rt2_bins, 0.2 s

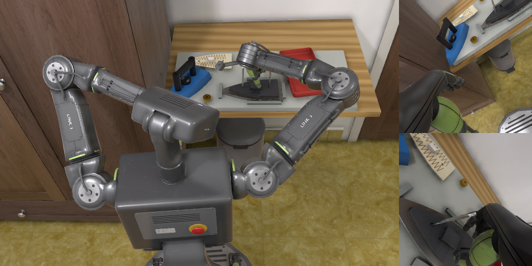R 502 -285 84, -3 -28 -96, 100 -10 0, 24, tips 15 20 124, 16 74 126, 6 44 74, -10 40 66, -22 39 60. L 230 -7 132, -12 0 -99, -99 0 12, 96, tips 15 12 123, 21 -106 124, 4 -106 125, -13 -107 122, -28 -104 102. Base. Camera -554 -101 1074, 64 3 -77, -4 -100 -7

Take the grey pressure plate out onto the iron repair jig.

0 128 128 113 128 128 128 191 128 128 128 128 128 128 128 128 128 128 128 128 128 128 128 128 128 128 128 128 128 0 128 128 128 128 128 128 128 128 128 128 128 128 128 128 128 128 128 128
